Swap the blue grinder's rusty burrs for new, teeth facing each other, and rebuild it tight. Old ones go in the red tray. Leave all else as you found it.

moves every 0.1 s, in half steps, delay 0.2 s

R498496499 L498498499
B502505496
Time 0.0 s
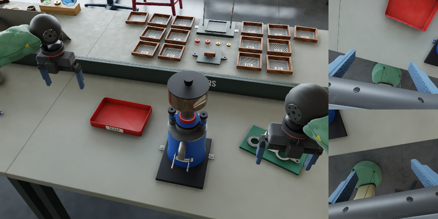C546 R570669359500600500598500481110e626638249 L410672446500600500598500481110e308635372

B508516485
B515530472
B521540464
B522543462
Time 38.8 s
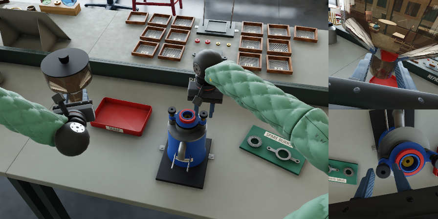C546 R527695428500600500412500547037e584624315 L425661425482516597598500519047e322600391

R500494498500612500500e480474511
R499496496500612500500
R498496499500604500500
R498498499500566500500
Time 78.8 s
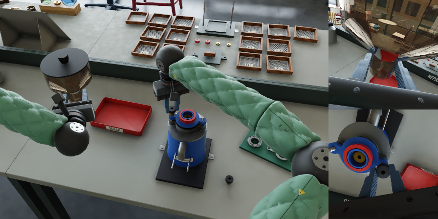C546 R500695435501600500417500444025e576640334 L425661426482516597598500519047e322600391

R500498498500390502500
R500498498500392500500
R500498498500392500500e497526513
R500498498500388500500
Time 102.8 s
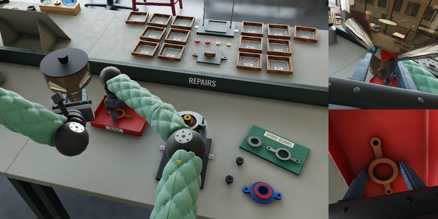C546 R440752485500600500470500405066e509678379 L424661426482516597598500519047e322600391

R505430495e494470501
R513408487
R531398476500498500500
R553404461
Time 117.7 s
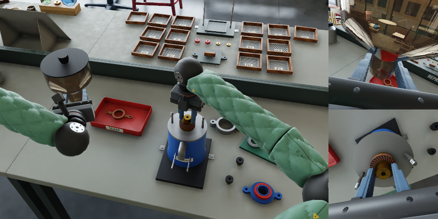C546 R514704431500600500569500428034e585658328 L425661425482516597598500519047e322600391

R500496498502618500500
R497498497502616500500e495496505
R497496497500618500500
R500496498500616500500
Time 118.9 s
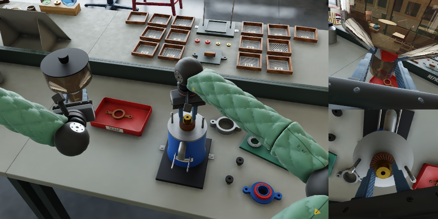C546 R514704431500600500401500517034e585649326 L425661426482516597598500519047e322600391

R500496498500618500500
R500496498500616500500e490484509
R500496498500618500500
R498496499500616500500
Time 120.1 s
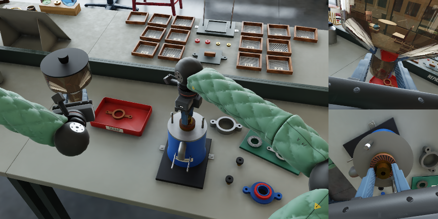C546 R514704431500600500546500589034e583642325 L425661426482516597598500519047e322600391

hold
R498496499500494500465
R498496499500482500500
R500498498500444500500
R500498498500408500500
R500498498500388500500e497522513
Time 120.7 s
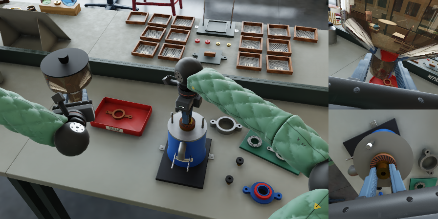C546 R513704431500600500530500595025e584643326 L425661425482516597598500519047e322600391

R500498498500382500500
R500498498500380500500
R500498500500382500500
R500498500500384500500e496518511
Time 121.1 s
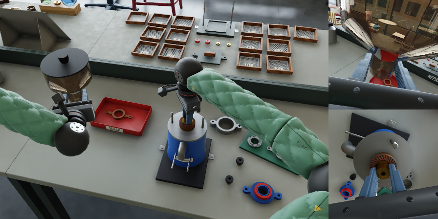C546 R514703431500600500443500582025e584646326 L425661426482516597598500519047e322600391

R500498500502380500500
R500498500502380500500
R500498500500382500500
R500498500500384500500
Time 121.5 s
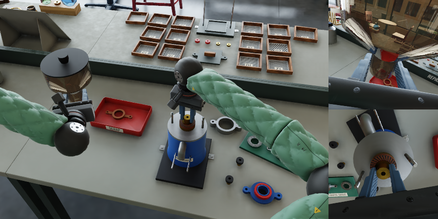C546 R514703431500600500401500513025e585649327 L425661425482516597598500519047e322600391

R498498500500382500500e494516512
R498498500500382502500
R498498500500380502500
R498498500500382502500
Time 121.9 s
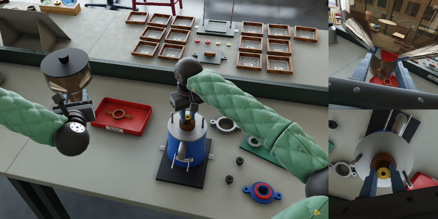C546 R514703431501600500417500444025e585652327 L425661425482516597598500519047e322601391

R498498500500380502500e496516509
R498498499500382502500
R498498499500382500500
R498498499500384500500
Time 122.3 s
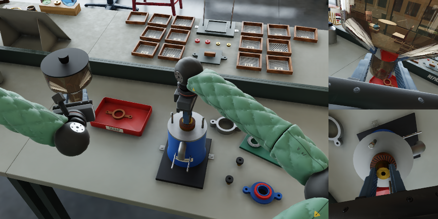C546 R514703431500600500497500400025e585654327 L425661426482516597598500519047e322601391

R498498499500384500500e494516512
R498498499500380502500
R498498499500382502500
R498498499500382500500e494518512
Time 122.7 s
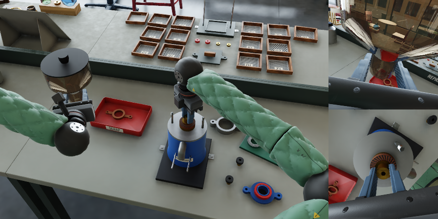C546 R514703431500600500572500430025e586657327 L425661426482516597598500519047e322600391

R498498499500382500500
R498498499500382500500
R498498499500390500500e494512510
R498498499500430500500
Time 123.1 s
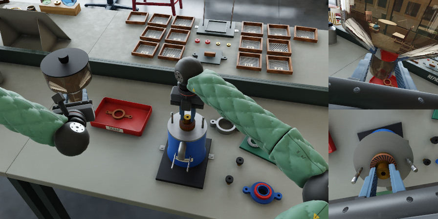C546 R514703431500600500600500506025e586660328 L425661426482516597598500519047e322600391

R500498498500472500500
hold
hold
R500498498500506500510
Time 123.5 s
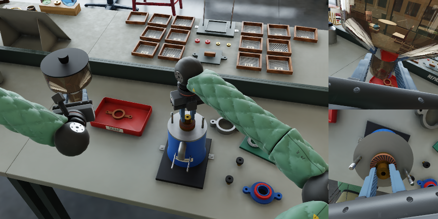C546 R514703431500600500596500527025e586659328 L425661426482516597598500519047e322600391

R500498498500518500500
R500498498500554500500
R498496499500592500500
R498496499500614500500
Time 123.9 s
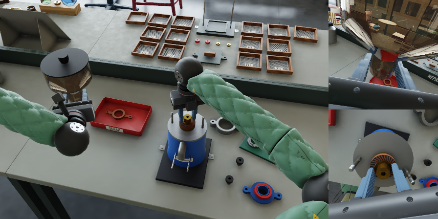C546 R514704431500600500600500502035e586659328 L425661426482516597598500519047e322600391

R499496496500618500500e494494508
R499496496500616500500
R500494498500616500500
R498498499500618500500e494496508
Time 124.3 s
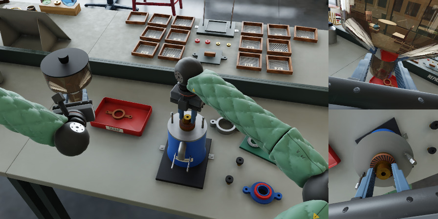C546 R514703431500600500569500427035e586657328 L425661425482516597598500519047e322600391

R498498499500616500500
R498496499502616500500
R500496498502616500500e494494508
R500496498500616500500
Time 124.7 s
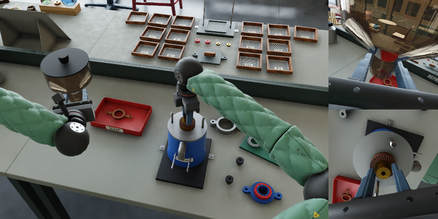C546 R513703431500600500502500400035e585656327 L425661426482516597598500519047e322600391

R500496498500618500500
R500498498500616500500e492492508
R500496498500618500500
R498496499500618500500
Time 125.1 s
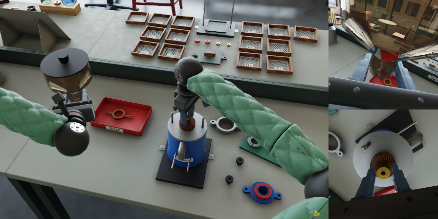C546 R514703431500600500428500430035e585653327 L425661426482516597598500519047e322600391

R498496499500616500500
R500498498500618500500e492490508
R500496498500620500500
R500496498500618498500
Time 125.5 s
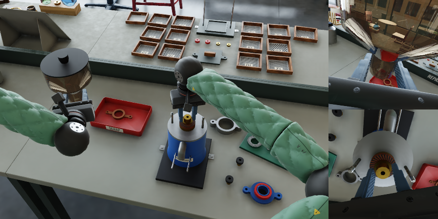C546 R514704431500600500401500517035e585650327 L425661426482516597598500519047e322600391

R497496497500616498500
R497498497500616500500e492488508
R500498498502618500500
R500496498502616500500
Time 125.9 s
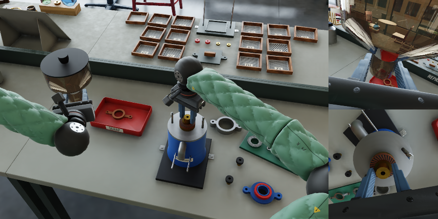C546 R514703431500600500446500584035e584647326 L425661426482516597598500519047e322600391

R500496498500618500500
R500496498500618500500e490488509
R500496498500612500500
R498496499500570500500
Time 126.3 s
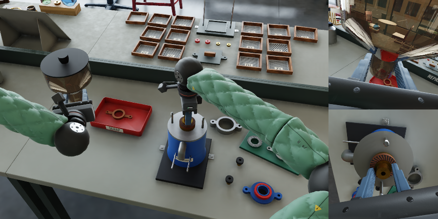C546 R514703431500600500517500599035e584643326 L425661426482516597598500519047e322600391

R498496499
hold
R500498498500500500500
hold
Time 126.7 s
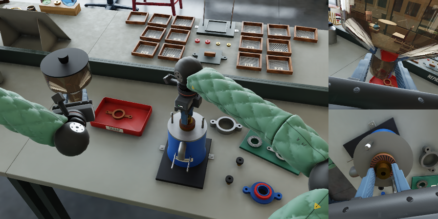C546 R514703431500600500546500589035e583642326 L425661426482516597598500519047e322600391

R500496498500500500465
R500496498500494500500
R500498498500482500500
R500498498500444500500
R500498498500408500500e495516514
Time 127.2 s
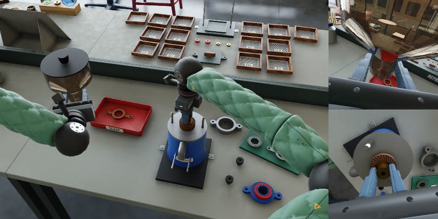C546 R514703431500600500541500591025e583642326 L425661425482516597598500519047e322600391

R500498498500388500500
R500498498500382500500
R500498498500380500500
R500498498500380500500
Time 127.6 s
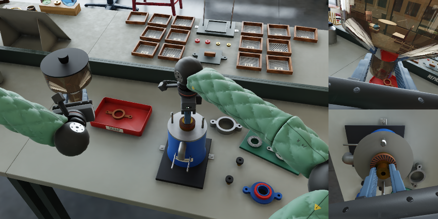C546 R514703431500600500471500596025e584645326 L425661426482516597598500519047e322600391

R500498498500382500500e496518511
R500498500500384500500
R500498500500382500500
R500498500500384500500
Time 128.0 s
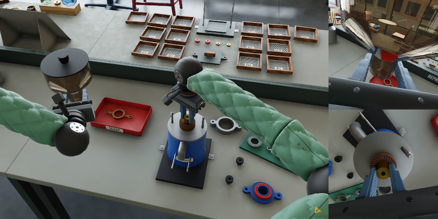C546 R514703431500600500409500542025e585648326 L425661425482516597598500519047e322600391

R500498500500380500500
R498498500500382500500e494516512
R498498500500382500500
R498498500500382500500
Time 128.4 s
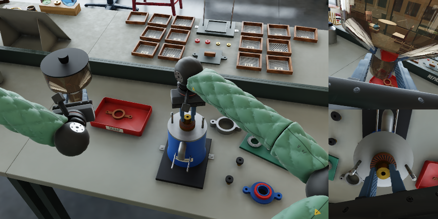C546 R514703431500600500408500462025e585652327 L425661425482516597598500519047e322600391

R498498499500382500500
R498498499500384500500e496514509
R498498499500384500500
R498498499500382500500
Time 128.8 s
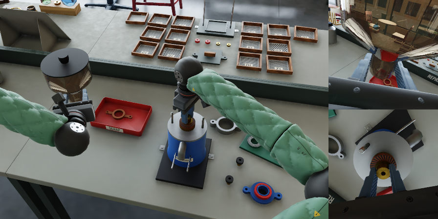C546 R514703431500600500466500406025e585654327 L425661426482516597598500519047e322600391

R498498499500382500500
R498498499500382500500e494516512
R498498499500380500500
R498498499500384500500
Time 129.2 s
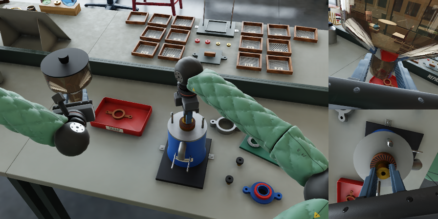C546 R514703431500600500547500412025e586657327 L425661426482516597598500519047e322600391

R498498499500380500500
R498498499500382500500e493512512
R498498499500384500500
R498498499500390500500
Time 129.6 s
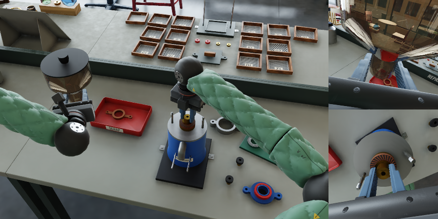C546 R514703431500600500594500466025e586659328 L425661426482516597598500519047e322600391

R498498499500428500500
hold
hold
R500498498500500500500
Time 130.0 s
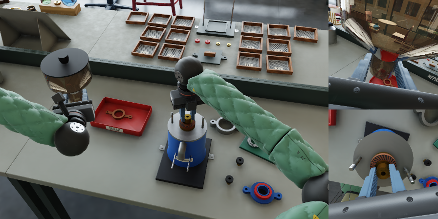C546 R514703431500600500596500528025e586660328 L425661426482516597598500519047e322600391

hold
R500498498500500500510
R500498498500506500500
R498498499500518500500
R498498499500554500500
R500496498500592500500e494494508
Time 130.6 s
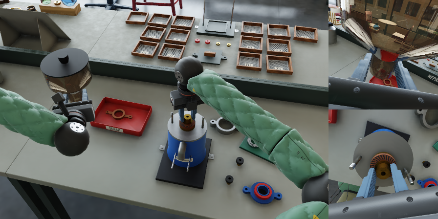C546 R514703431500600500597500523035e586660328 L425661426482516597598500519047e322600391

R500494498500614500500
R500494498500618500500
R498496499500618500500
R500498498500618500500e494494508
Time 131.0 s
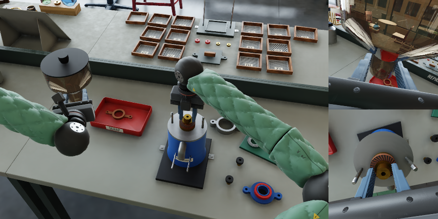C546 R514703431500600500583500444035e586658328 L425661425482516597598500519047e322600391

R500498498500620500500
R499496496500618500500
R497498497500618500500e494496508
R498496499500616500500
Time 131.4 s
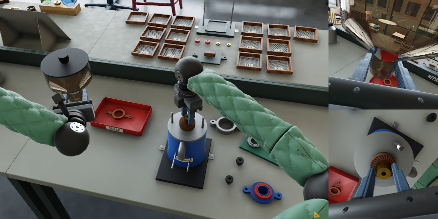C546 R514703431500600500513500401035e586656327 L425661426482516597598500519047e322600391

R500496498500616500500
R500496498500618500500e492490508
R500496498500616500500
R498496499502618500500
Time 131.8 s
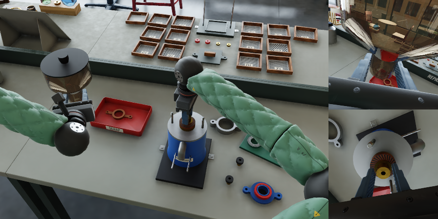C546 R514703431500600500444500417035e585654327 L425661426482516597598500519047e322600391

R500498498500618498500
R500496498500620500500e492490508
R500496498500616500500
R500496498500618500500
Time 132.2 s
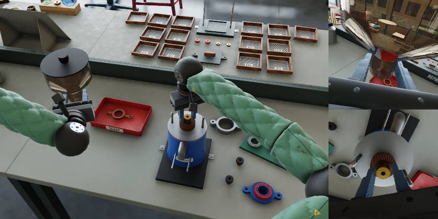C546 R514703431500600500400500497035e585651327 L425661426482516597598500519047e322600391

R498498499500616500500
R498496499500618500500e492488508
R497496497500616500500
R500496498500618498500
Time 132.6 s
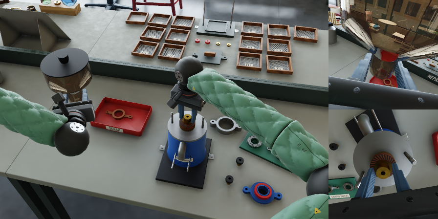C546 R514703431500600500430500571035e585648326 L425661426482516597598500519047e322600391

R500498498500618498500
R500496498500618500500e490486509
R500496498500616500500
R498496499500612500500
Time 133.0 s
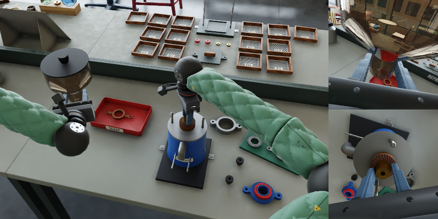C546 R514703431500600500495500600035e584644326 L425661426482516597598500519047e322600391

R498498499500572500500
hold
R500496498500504500500
hold
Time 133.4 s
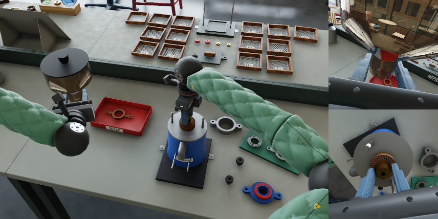C546 R514703431500600500546500589035e583642326 L425661426482516597598500519047e322600391

hold
R500498498500494500465
R500498498500482500500
R500496498500444500500
R500496498502408500500e496518511
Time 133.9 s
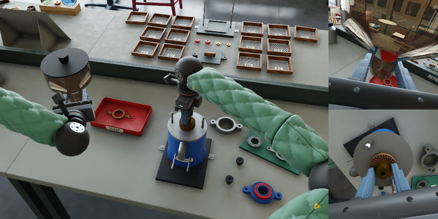C546 R514703431500600499543501590025e583642326 L425661425482516597598500519047e322600391

R500496498502388500500
R500496498500382500500
R500496498500384500500
R500496498500380500500e495518514
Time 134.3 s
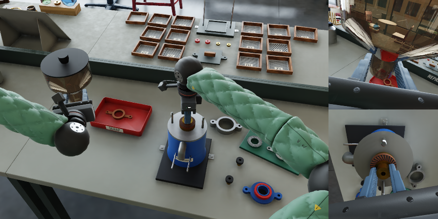C546 R514703431500600500481500598025e584646326 L425661426482516597598500519047e322600391

R500496500500382500500
R500496500500382500500
R500496500500384500500
R500496500500384500500e496520511
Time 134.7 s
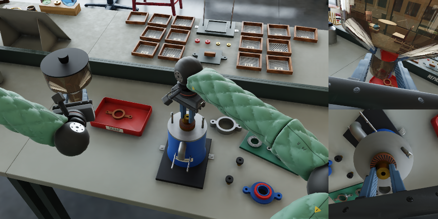C546 R514703431500600500414500551025e585649326 L425661425482516597598500519047e322600391

R500496500500384500500
R498496500500382500500
R498496500500382500500e494516512
R498496500500384500500
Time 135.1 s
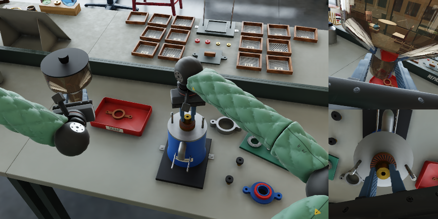C546 R514703431500600500408500461025e585652327 L425661425482516597598500519047e322600391

R498496500500382500500
R498496499500384502500
R498496499500384502500e496516509
R498496499500382500500
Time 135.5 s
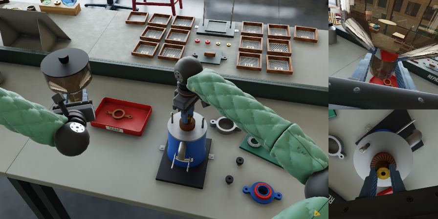C546 R514703431500600500466500406025e585655327 L425661426482516597598500519047e322600391

R498496499500384500500
R498496499500382500500
R498496499500382500500e494516512
R498496499500382500500
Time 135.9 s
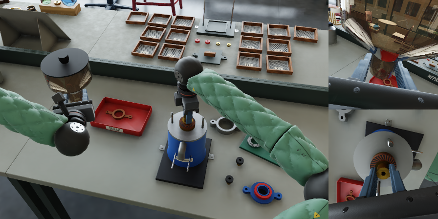C546 R514703431500600500547500412025e586657327 L425661426482516597598500519047e321601391

R498496499500382500500
R498496499500384500500e493512512
R498496499500384500500
R498496499500388500500
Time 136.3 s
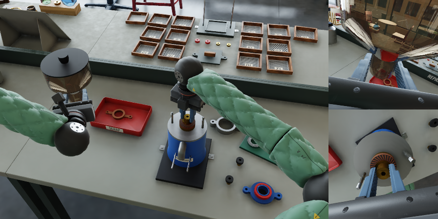C546 R514703431500600500597500475025e586659328 L425661426482516597598500519047e322600391

R500496498500428500500
R500496498500470500500
hold
hold
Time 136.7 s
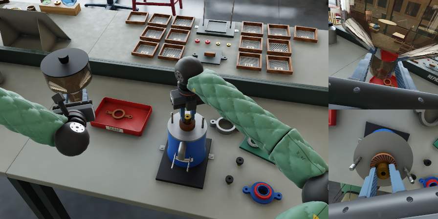C546 R514703431500600500596500528025e586660328 L425661426482516597598500519047e322600391

R498496499500506500510
R498496499500518500500
R500496498500556500500
R500496498500592500500e494494508
